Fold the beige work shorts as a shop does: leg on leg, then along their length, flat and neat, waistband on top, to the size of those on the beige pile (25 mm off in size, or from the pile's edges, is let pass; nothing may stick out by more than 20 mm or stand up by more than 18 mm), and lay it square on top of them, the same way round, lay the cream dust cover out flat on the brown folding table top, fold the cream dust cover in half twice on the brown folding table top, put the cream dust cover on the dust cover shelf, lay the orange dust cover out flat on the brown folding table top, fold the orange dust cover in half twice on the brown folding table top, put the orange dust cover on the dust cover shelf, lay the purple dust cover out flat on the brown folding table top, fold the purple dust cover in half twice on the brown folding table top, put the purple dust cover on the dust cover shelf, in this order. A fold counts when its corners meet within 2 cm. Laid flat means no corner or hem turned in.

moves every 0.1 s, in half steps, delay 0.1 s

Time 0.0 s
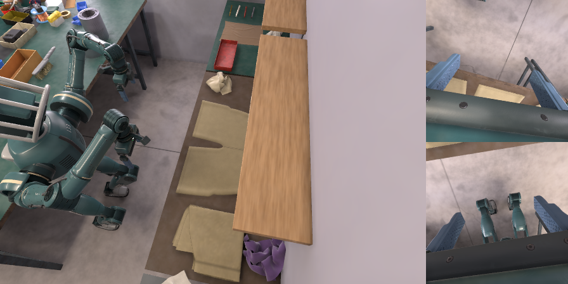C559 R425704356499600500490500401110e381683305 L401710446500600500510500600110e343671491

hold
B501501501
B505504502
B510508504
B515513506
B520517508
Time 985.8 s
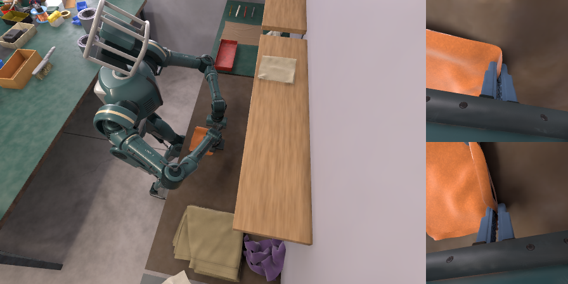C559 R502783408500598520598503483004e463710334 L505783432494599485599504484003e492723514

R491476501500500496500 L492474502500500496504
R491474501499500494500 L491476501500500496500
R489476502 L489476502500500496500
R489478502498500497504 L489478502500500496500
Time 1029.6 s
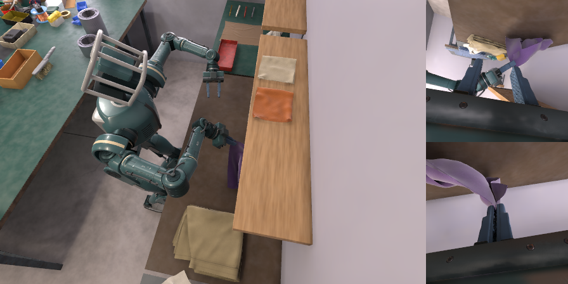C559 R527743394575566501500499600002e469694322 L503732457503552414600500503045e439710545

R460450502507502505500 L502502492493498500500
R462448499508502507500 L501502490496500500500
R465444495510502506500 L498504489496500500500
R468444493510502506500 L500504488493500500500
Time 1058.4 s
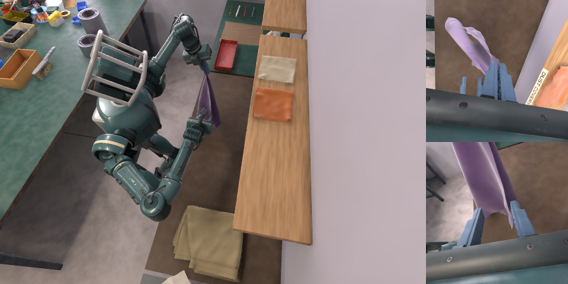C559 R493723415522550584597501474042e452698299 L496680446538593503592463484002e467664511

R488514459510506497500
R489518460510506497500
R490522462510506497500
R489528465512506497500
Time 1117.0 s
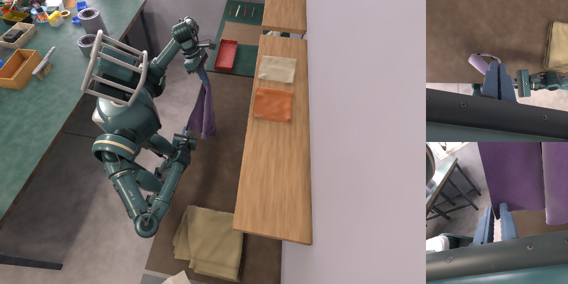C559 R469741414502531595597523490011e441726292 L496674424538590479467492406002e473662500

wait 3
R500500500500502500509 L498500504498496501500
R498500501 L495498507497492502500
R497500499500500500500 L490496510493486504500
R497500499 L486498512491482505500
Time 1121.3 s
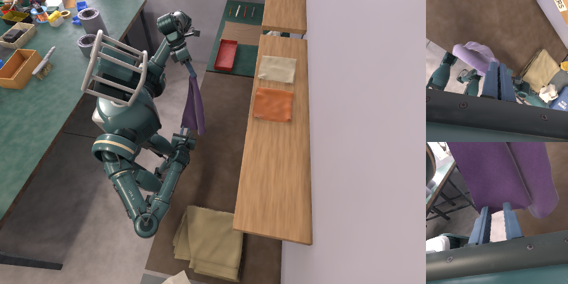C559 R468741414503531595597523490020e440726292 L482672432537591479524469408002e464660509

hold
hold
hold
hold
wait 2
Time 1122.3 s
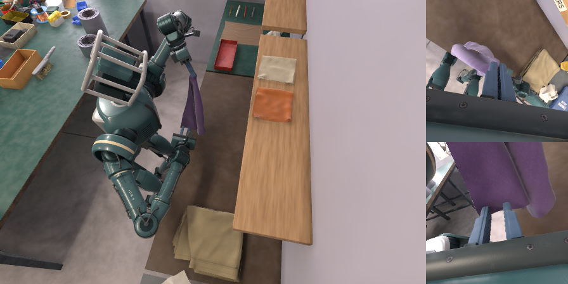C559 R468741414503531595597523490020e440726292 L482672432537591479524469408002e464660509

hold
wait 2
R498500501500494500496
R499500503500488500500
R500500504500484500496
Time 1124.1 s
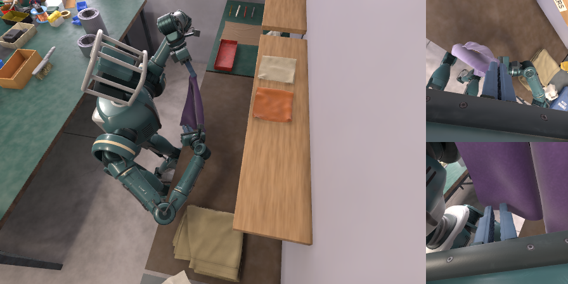C559 R466741417455530584589523540010e454735306 L482672432537591479524469408002e464659509

R500500500
Re502494499
hold
hold
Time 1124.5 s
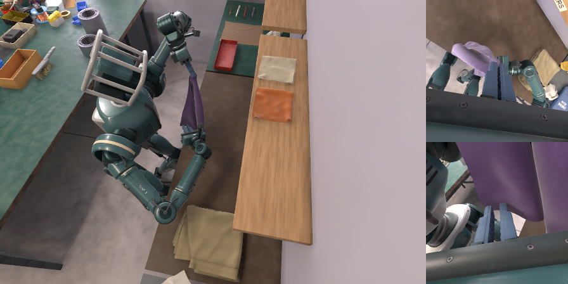C559 R467741417455530584589523540010e455735306 L482672432537591479524469408002e464660509

hold
hold
R491498496500500500536
R483496494
R480496493
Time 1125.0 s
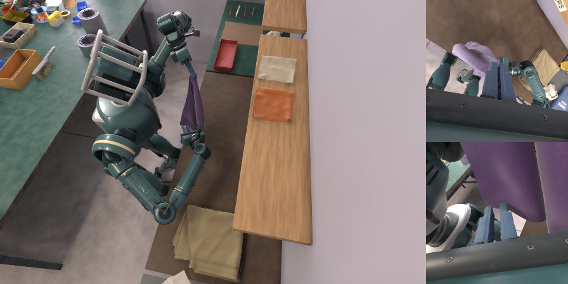C559 R465741416455530584589523540020e454735305 L482672432537591479524469408002e464659509

R484496493
R491498496
hold
hold
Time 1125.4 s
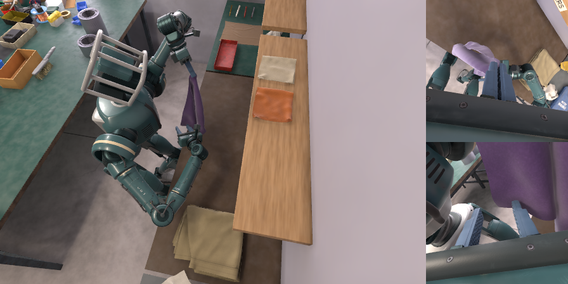C559 R463741415455531584589523539046e452735304 L482672432537591479524469408002e464659509

hold
hold
hold
hold
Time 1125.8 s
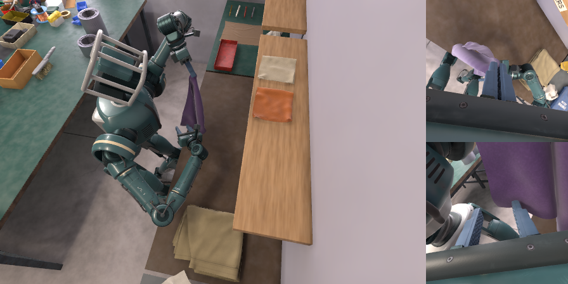C559 R463741415455530584589523540046e452735304 L482672432537591479524469408002e464659509

hold
R502498496500504500500 L502500499
R505498493499510498500 L503500498
R506500490501516497500 L505500497
R509498488501520497500 L508500498
R512498489501520497500 L511500498
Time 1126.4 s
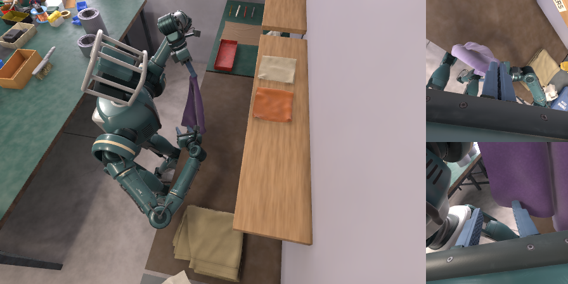C559 R464740414463531588592522532046e448734299 L483672432537591479524469408002e465660508

R512498489500520496500 L511500498
R513498490501522495500e474482476 L511500498
R513496490502522496500e473486477 L508500498
R513498490501522497500e476488482 L509500499
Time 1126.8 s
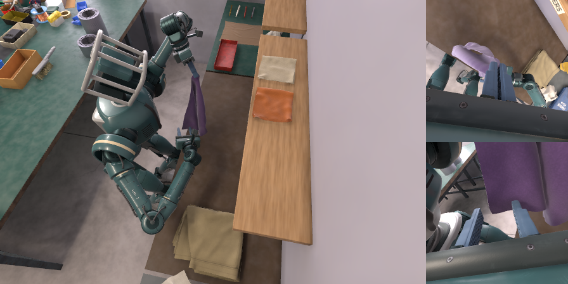C559 R466740412478531593597518516046e442731294 L485672431537591479524469408002e465660508

R514498492500522500500 L511498498
R515498494500522500500 L511498498
R515498494500522500500 L511500498
R516498491500520500500 L509500499
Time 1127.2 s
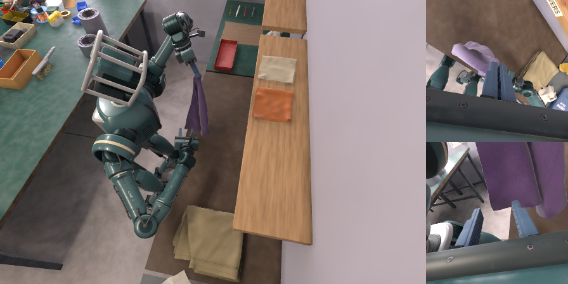C559 R470739410494531595598518500046e438728291 L487671431537591479524469408002e466660507

R517496493500520500500 L508500498
R515498494500520500500 L508500498e498496501
R515498494500518500500 L508500498e497496502
R510498497500512500500 L506500499
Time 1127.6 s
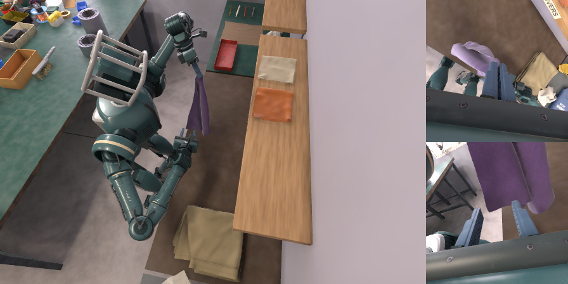C559 R473739408509531595597518485046e435724289 L489671431537591479524469408002e466660507

R508498498500508500500
L502500499
hold
hold
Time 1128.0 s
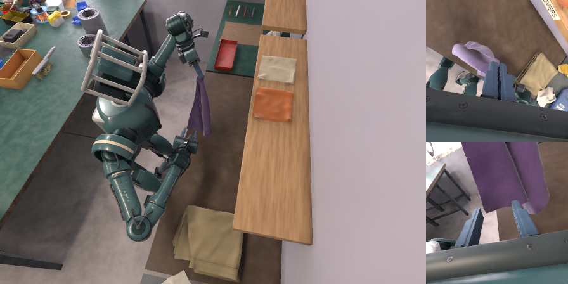C559 R474738408514531594596518480046e435723288 L490672430537591479524469408002e466660507

hold
hold
hold
hold
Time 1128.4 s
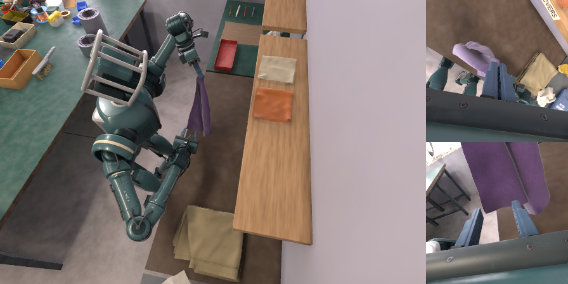C559 R474738408513531594596518480046e435723288 L490672430537591479524469408002e466660507

hold
hold
hold
hold
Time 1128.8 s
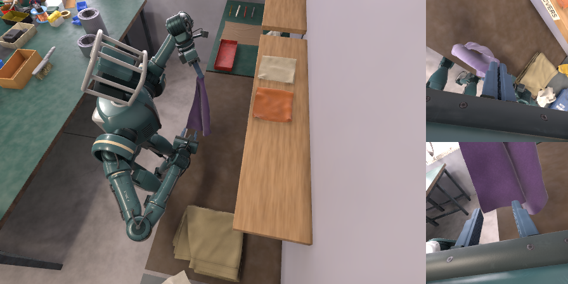C559 R474738408513531594596518480046e435723288 L490672430537591479524469408002e466660507

hold
hold
hold
hold
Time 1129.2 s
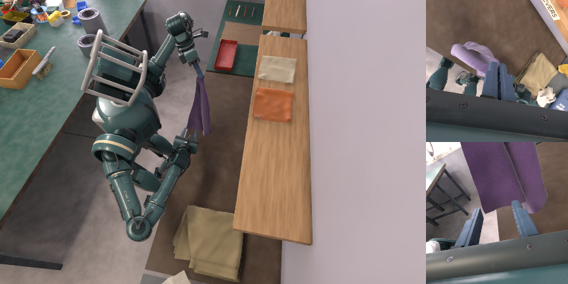C559 R474738408513531594596518480046e435723288 L490672430537591479524469408002e466660507

hold
hold
hold
hold
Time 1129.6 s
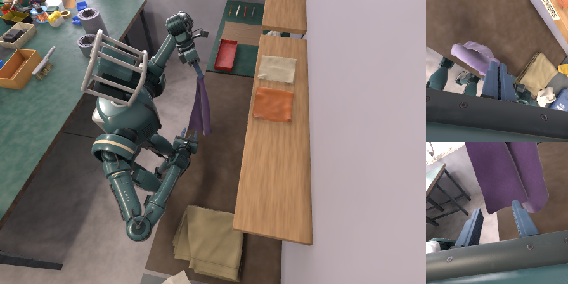C559 R474738408513531594596518480046e435723288 L490672430537591479524469408002e466660507

hold
hold
R503500498499502498496 L501500502498494501500
R507500496 L502500503495488503500
R508500493499502498500 L503500505493482504500
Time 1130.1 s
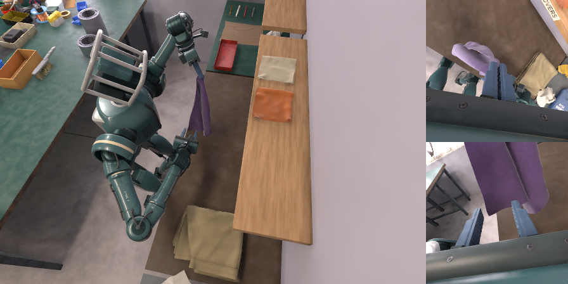C559 R475738408514531594596517479042e435723288 L490672431537591480527469409002e466660507

R509500492 L503500505492478502500
R511500491501502497500 L501500506492478502500
R513500490501502497500 L501500506491476505500
R513500490498502497503 L503500505491476505500
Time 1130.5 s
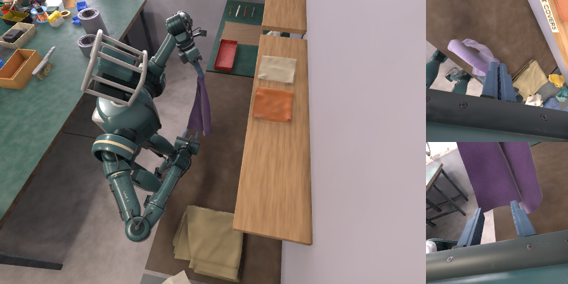C559 R477738406516531594596516478042e434723288 L490672432538590480542464416002e465660508

R511500491 L504500507493476504500
R511500491499502498496 L504500507493476504500
R513500490501502497500 L503500505490476503500
R513498490500502496500 L503500505490476503500e490496506
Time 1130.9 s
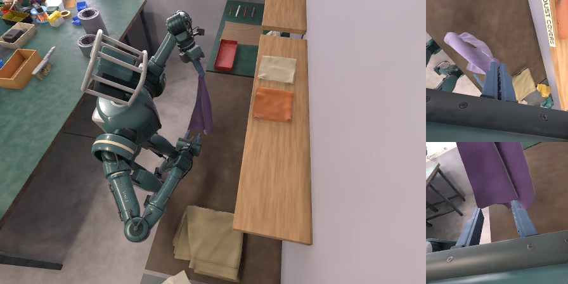C559 R480738404518532593596514477040e433724287 L491672433539590482557461428002e464660509

R511498491 L503500505493476504500
R513498490499502498500 L501500506491476505500
R513500490499502498500 L503500505491478505500
R511500491498502497500 L504500507490478503500
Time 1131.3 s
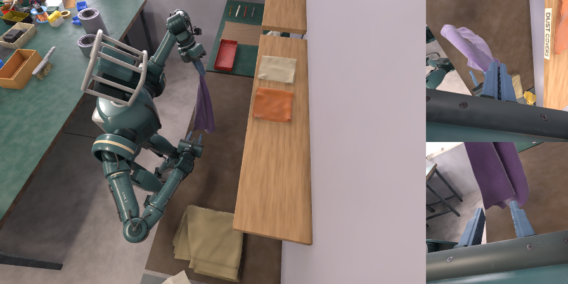C559 R482738402520532593596512475040e432724287 L492672434539590483570458443002e463659509

R511500491 L503500505492476502500
R511500491501502497500 L503500505493476504500
R511500491501502497500 L503500505491476505500
R513500490501502497500 L501500506491476505500e489494504
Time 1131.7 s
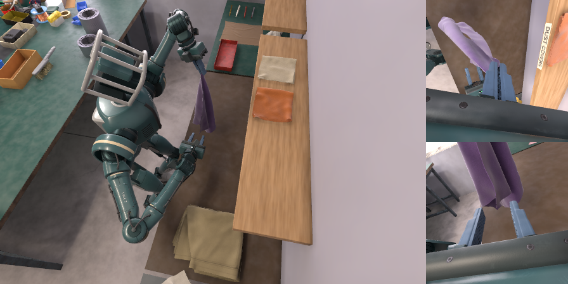C559 R485738400522531592596510474040e431724287 L493672436540590484580457459002e462659510

R513498490499502498500 L502498508493476504500
R511498491498502497500 L503498505492478502500
R509500492 L503500505492482502500
R507500496499502498500 L502500503495486503500
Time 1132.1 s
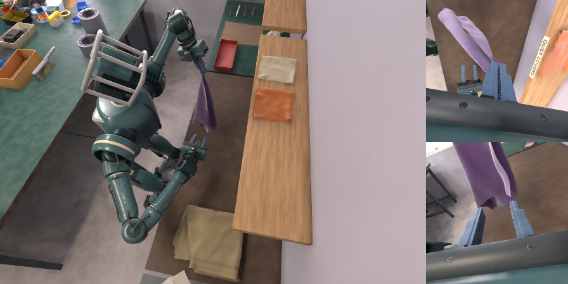C559 R487738398523532592596507473040e431724287 L493672437540590485587457476002e460658511

R505500497 L501500502497492502500
L500500500498496501500
L500500500500498500500
L500500500
